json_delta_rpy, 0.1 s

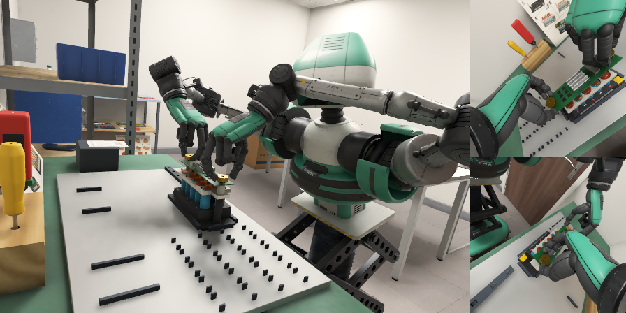R 511 -82 129, 0 0 -100, -33 94 -1, 27, tips 15 25 125, 24 68 125, 6 68 125, -10 39 64, -21 39 59. L 509 83 131, 0 0 -100, -99 16 0, 28, tips 15 -25 124, 24 -69 125, 6 -68 126, -10 -40 64, -22 -39 58. Base. Camera 821 587 313, -54 -81 -24, -84 52 13

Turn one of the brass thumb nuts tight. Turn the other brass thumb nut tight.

{"right": {"rotation": {"roll": 0.2, "pitch": -0.1, "yaw": 10.5}, "grip": 0.28, "ring": {"ring_x": 0.0, "ring_y": 1.0, "ring_z": -0.3}}, "left": {"position": {"x": -0.1, "y": 0.0, "z": 0.3}, "rotation": {"roll": -0.1, "pitch": -0.2, "yaw": 10.7}, "little": {"little_x": 0.7, "little_y": -0.4, "little_z": 1.5}}}
